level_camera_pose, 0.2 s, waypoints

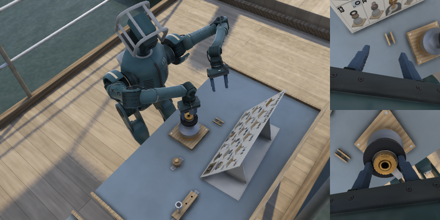R 46 1287 989, 0 100 0, -94 0 -34, 57. L 229 1249 1150, 15 87 -47, -96 1 -28, 65. Base. Camera 1458, -5 78 63, 100 7 0
R511822497500600500406500466057 L557812538515587453404501472065 B500500500

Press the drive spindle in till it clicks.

R511817497
